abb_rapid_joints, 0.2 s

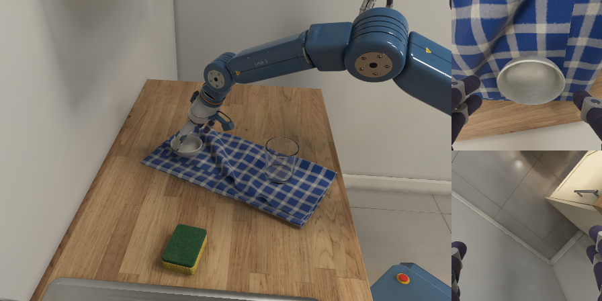R joints 111 4 3 3 -109 -91, 691 -255 226, -4 7 -100, 5 100 7, 126, tips 0 -75 146, 12 74 147, -12 74 147. L joints 130 38 63 -23 -37 -96, 682 557 59, 42 11 -90, -25 97 0, 99, tips 0 59 146, 12 -57 147, -12 -57 147. Torso joints 705. Camera -14 1048 646, 60 -53 -60, -65 -76 2
T_ROB_R: MoveAbsJ [111.4,4.2,3.3,2.6,-109.3,-90.5], vmax, fine, tool0;
T_ROB_R: g_MoveTo 126.1;
T_ROB_R: Set_thumb [0.0,-74.9,145.6];
T_ROB_R: Set_index [11.5,73.8,146.7];
T_ROB_R: Set_middle [-11.5,73.8,146.7];
T_ROB_L: MoveAbsJ [130.4,38.2,62.6,-23.0,-36.8,-96.0], vmax, fine, tool0;
T_ROB_L: g_MoveTo 98.6;
T_ROB_L: Set_thumb [0.0,58.5,145.7];
T_ROB_L: Set_index [11.5,-57.1,147.1];
T_ROB_L: Set_middle [-11.5,-57.2,147.1];
Set_torso [704.7];

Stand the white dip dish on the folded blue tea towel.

T_ROB_R: MoveAbsJ [114.4,4.2,9.5,2.4,-106.1,-90.7], vmax, fine, tool0;
T_ROB_R: Set_index [11.5,73.6,146.8];
T_ROB_R: Set_middle [-11.5,73.6,146.8];
T_ROB_L: MoveAbsJ [137.4,36.6,66.3,-27.8,-40.6,-90.5], vmax, fine, tool0;
T_ROB_L: g_MoveTo 99.2;
T_ROB_L: Set_thumb [0.0,58.9,145.6];
T_ROB_L: Set_index [11.5,-58.1,146.8];
T_ROB_L: Set_middle [-11.5,-57.3,146.9];
